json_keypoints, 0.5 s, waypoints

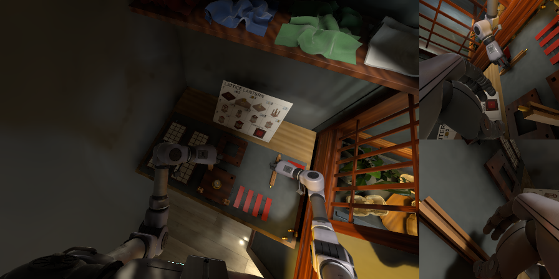R 426 -382 57, 33 -10 -94, 27 96 0, 42, tips 15 18 124, 23 76 126, 5 75 126, -11 40 66, -27 37 60. L 384 23 298, 37 -16 -92, 7 99 -14, 39, tips 15 -19 125, 23 -73 125, 5 -73 126, -11 -41 63, -27 -38 57. Base. Camera 215 7 949, 36 5 -93, 13 -99 0
{"right": {"points": [386.3, -370.3, 170.0, 417.1, -411.6, 57.3, 434.1, -351.9, 57.2], "thumb": [14.6, 18.3, 124.1], "index": [23.1, 75.6, 125.5], "middle": [5.0, 75.2, 125.6], "ring": [-11.3, 39.9, 66.1], "little": [-27.0, 37.4, 59.6]}, "left": {"points": [339.2, 41.8, 408.1, 385.6, 52.1, 294.0, 381.6, -6.4, 302.5], "thumb": [15.0, -19.0, 124.7], "index": [22.8, -73.0, 125.5], "middle": [5.0, -73.4, 125.5], "ring": [-11.4, -40.7, 63.2], "little": [-27.3, -38.4, 56.9]}, "base": [0.0, 0.0, 0.000]}

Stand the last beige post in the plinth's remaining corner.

{"right": {"points": [385.4, -369.4, 170.8, 416.2, -410.6, 58.0, 433.1, -351.1, 57.9], "thumb": [14.7, 18.3, 123.9], "index": [23.2, 75.6, 125.5], "middle": [5.0, 75.9, 125.5], "ring": [-11.5, 39.9, 65.6], "little": [-27.3, 37.3, 59.0]}, "left": {"points": [409.1, 86.5, 465.9, 439.4, 51.7, 351.3, 466.5, 12.6, 385.2], "thumb": [15.0, -20.2, 124.6], "index": [22.8, -72.6, 125.5], "middle": [5.0, -73.6, 125.5], "ring": [-11.5, -40.1, 66.2], "little": [-27.5, -38.1, 58.5]}}
